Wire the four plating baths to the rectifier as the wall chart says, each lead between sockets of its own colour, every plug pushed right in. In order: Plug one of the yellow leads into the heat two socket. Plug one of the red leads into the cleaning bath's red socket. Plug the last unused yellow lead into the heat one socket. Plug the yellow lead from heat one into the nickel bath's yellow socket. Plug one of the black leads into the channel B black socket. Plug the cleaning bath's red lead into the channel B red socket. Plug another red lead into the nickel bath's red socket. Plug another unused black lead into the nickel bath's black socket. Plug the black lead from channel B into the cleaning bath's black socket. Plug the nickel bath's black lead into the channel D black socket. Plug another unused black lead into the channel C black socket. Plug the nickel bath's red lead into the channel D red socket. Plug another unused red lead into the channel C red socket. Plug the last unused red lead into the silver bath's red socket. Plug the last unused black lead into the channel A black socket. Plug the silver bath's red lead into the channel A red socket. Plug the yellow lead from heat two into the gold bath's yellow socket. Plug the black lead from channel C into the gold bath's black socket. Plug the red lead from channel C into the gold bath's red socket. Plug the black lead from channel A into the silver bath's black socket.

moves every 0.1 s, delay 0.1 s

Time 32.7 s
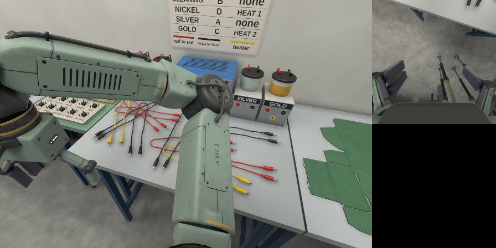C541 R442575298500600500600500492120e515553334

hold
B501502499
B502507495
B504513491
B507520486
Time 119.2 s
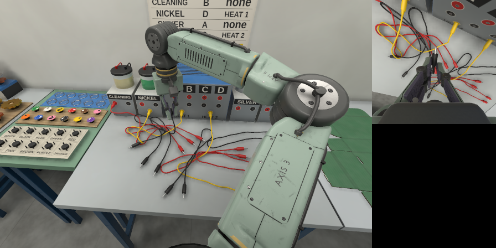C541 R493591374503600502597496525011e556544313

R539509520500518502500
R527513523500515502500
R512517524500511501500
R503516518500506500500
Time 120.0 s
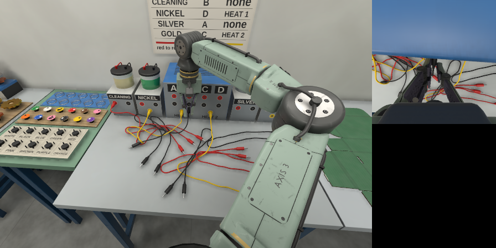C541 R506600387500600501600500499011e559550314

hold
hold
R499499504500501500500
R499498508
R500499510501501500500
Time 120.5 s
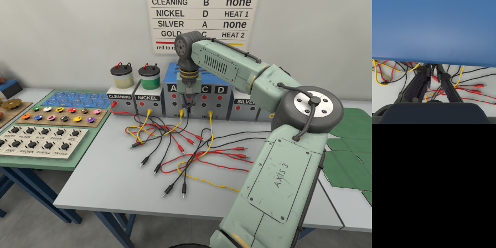C541 R506600388500600501600500498011e558550314

R501500510
R501500511e494498504
R501499512
R500499512
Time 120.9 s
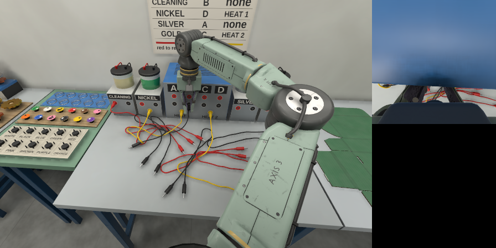C541 R507599392500600500600500498011e556550316

R501500512
R500500510
hold
R500501504
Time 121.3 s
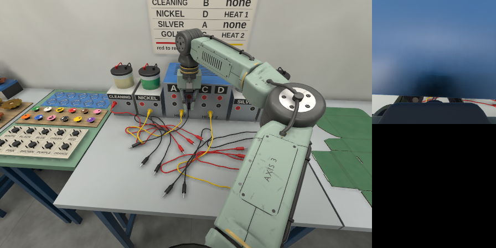C541 R507599394500600499600500497011e554550318

R500501501
hold
hold
R500500501500500500510
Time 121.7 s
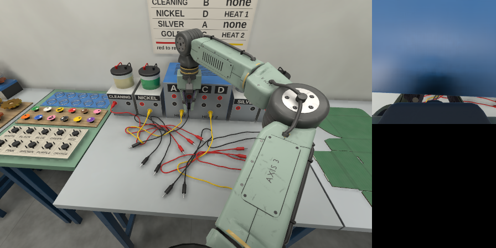C541 R507599393500600501600500497011e555550317

R500500501500500500508
hold
hold
R500500500
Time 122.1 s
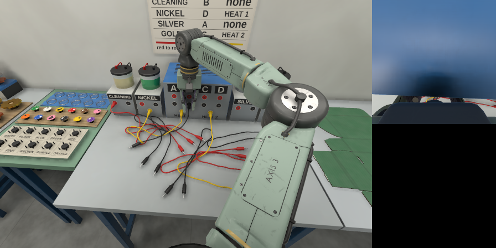C541 R507599393500600501600500497019e554550317

hold
hold
R500486500
R499474498501500500500
R499471490503501500500e504483490
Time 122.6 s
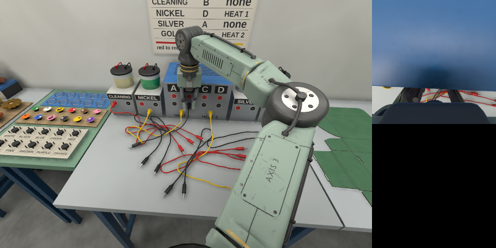C541 R507596393500600501600500497019e554549317

R498478482504503500529e511483484
R492487479505505500500e513486483
R486496480505508500500
R489501488503525502500e506502496
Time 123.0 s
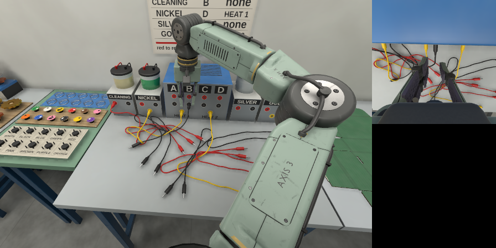C541 R504588387501600508600500492030e557543312

R496501495501545504500e503505500
R500500500500556505500e499499500
R500500500500558505500e499499501
R500500500500559506500
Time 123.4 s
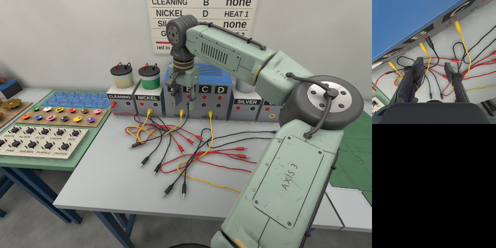C541 R502588384501600509576505436048e559543310

R500501500500559506500
R500500500500558505500
R499499500501558505500e500504502
R500499500501558505500
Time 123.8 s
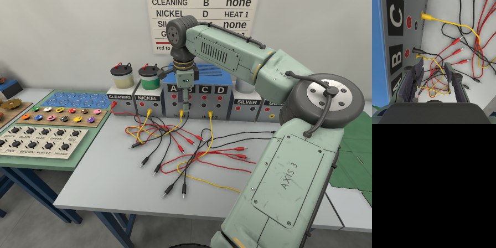C541 R502589384501600509504509400048e558542310

R500502500500555505500
R499505499496537500500
R497510498492516496500
R496513497490504494500
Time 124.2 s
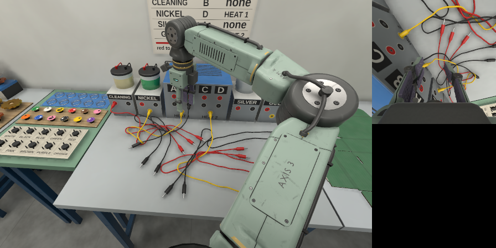C541 R502590384503600505444506417048e557542311

R497513497490501494500
R500511496
R503509496e500500500
R504506497500500500500
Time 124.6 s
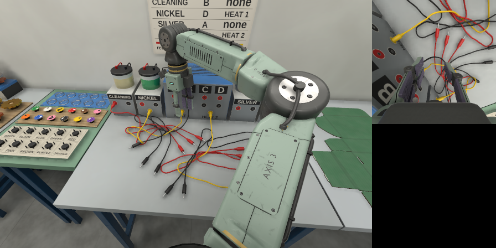C541 R501595383510599494443500418048e551544317

R503502499
R501501500
hold
hold
R507503493499499500474
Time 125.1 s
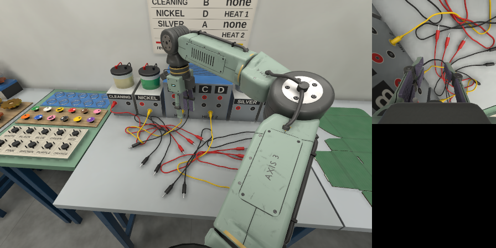C541 R502596382510599494443500418048e552543316

R515506485499498499500
R523512479500497499500
R525518477500497500500
R521528481499497500500e523508483
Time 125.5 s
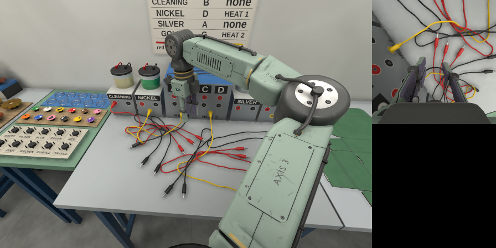C541 R508598377511599494445501417034e558544311

R515535487
R507538493499497499500
R503533498
R500521500499498500500
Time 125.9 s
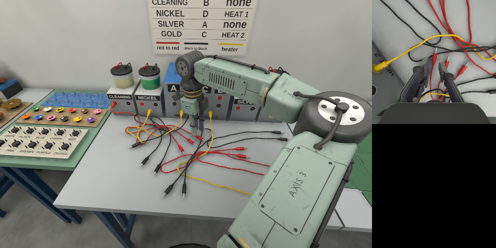C541 R514612371511599493448500415022e566549307

R500511500500498500500
hold
R500502500
hold
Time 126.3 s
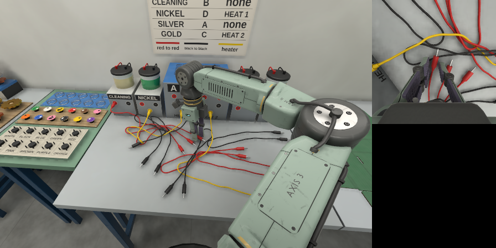C541 R514617371512599493450500413022e566552307

R500502500499500500478
hold
hold
hold
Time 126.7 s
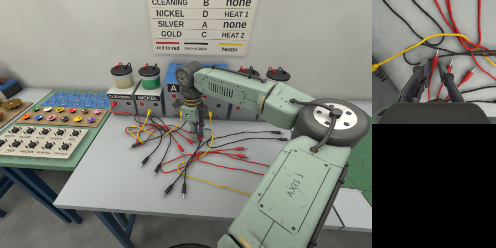C541 R514617371512599493450500413022e566552308

hold
hold
hold
hold
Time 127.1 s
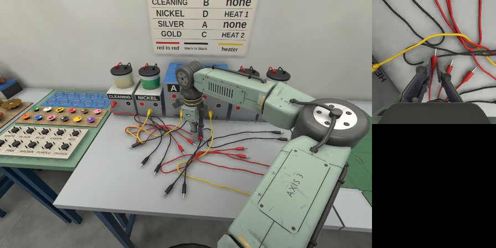C541 R514617371512599493450500413012e566552307

hold
hold
hold
hold
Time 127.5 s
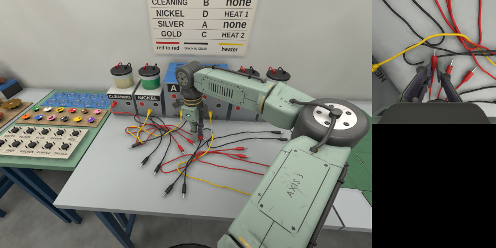C541 R514617371512599493450500413011e566552307

R496487501
R493473504500499500500
R490461507501494501500e490482502
R491460508500486502500e490483502
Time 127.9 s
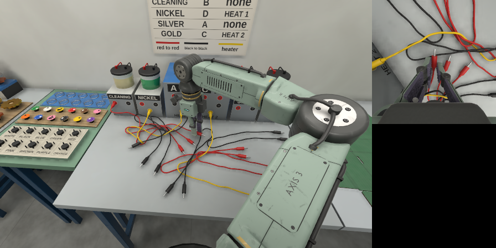C541 R512610372512599493451500413011e565551308

R494474506498469503500e494494503
R498490503496453503500e499506504
R500500501494444502500e502513504
R500500500494442502500
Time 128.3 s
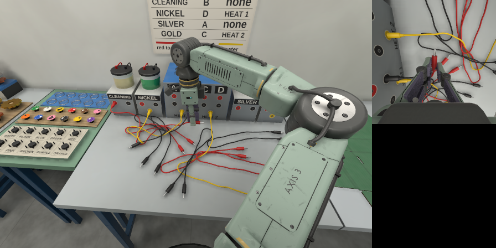C541 R510601374510599495499495400011e563548309

R500501500494441502500e502512503
R500501500494442503500
R500500500494443502500e500500500
R499497501494445502500e498492499
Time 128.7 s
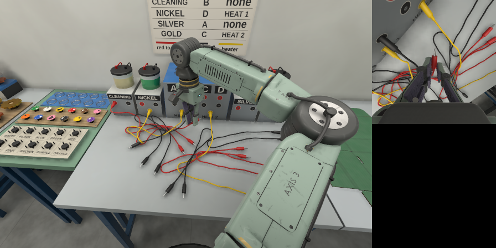C541 R510601374510599496573489432011e564553310

R496483505498458503500
R492467510501473504500
R490459515503483505500e490487503
R490462517504485505500e488487505
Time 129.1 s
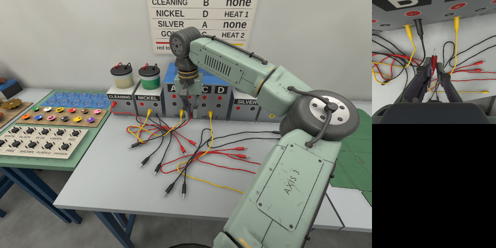C541 R508593377508600499597492479011e562550311

R494481521504488504500e492497505
R498501523504490504500e496508507
R500512519503495503500e499511506
R500511511e500507503
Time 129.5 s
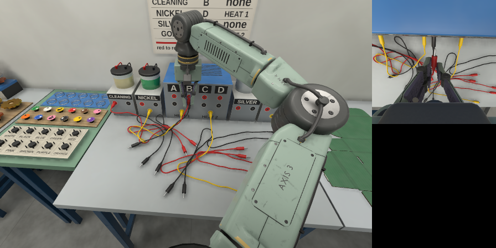C541 R506587386501600505600499495011e559548313

R500506505
hold
R500501500
hold
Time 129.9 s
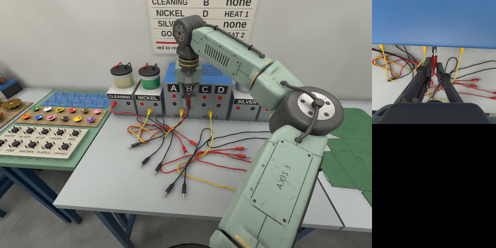C541 R506589388501600506600500495011e558550314

hold
hold
R500500504498499500500
R501500507496498501500
R501500510
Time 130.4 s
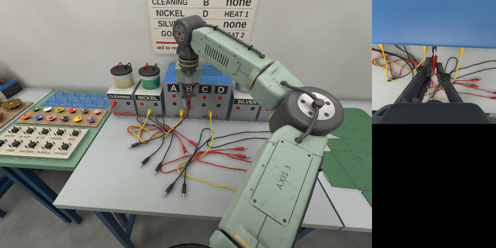C541 R506589388501600505600500496011e558550315

R501500510499500500500
R501499511
R501499511
R501499512
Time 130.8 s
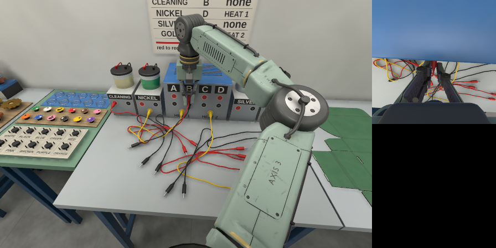C541 R507589392500600501600500497011e554551318

R501500511
hold
hold
R501499503
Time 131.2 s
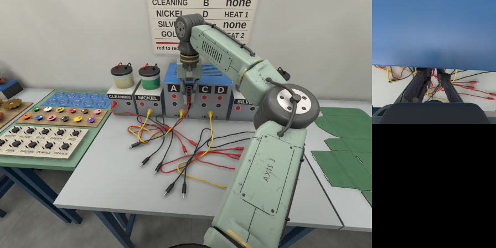C541 R507590394500600500600500497011e552552320

R500499499
hold
R500498499
hold
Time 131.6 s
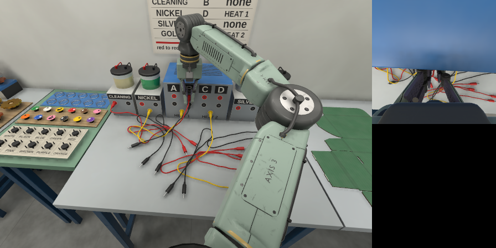C541 R507590394500600502600500497011e553551319

hold
R500498499500500500510
R500498499500500500508
hold
hold
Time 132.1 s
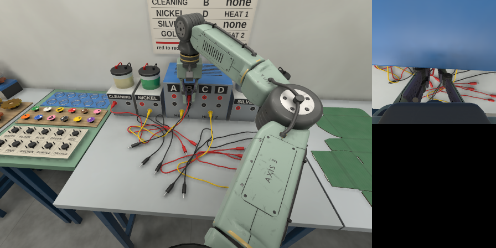C541 R507589394500600502600500497019e553551319

R500501500
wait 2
R500498500
R500486500
R500473497500499500500e494484498
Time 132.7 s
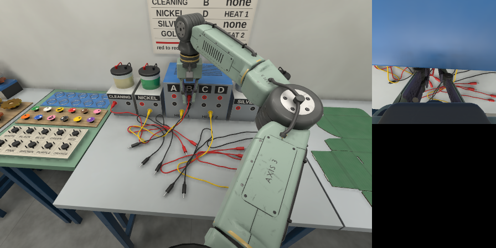C541 R507589394500600502600500496019e553551319

R499470488500494500500e500483493
R497478477499488500529e508489490
R492495472499485500500e513498490
R486509471499484500500
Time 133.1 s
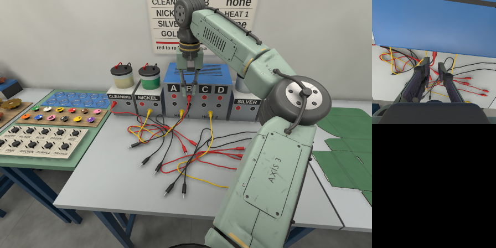C541 R506579390500600502600500505019e553546316

R482522475499484500500
R482525482499482500500
R488518490499468500500e502508502
R495507496499452499500e500497499
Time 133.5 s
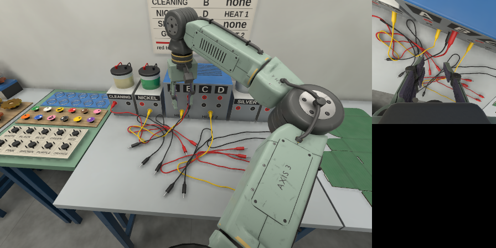C541 R500585379500600501596500528048e558550314

R500500499500444499500e499498500
R500500500500442500500e500505502
R500501501500442500500e500499500
R500500501500441499500e500497499
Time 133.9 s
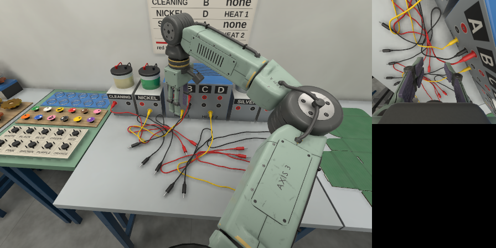C541 R498587379500600501553499585048e558550315

R500499500500442499500
R500500500500441500500e500501500
R500500500500442500500e501495497
R500499500501441499500
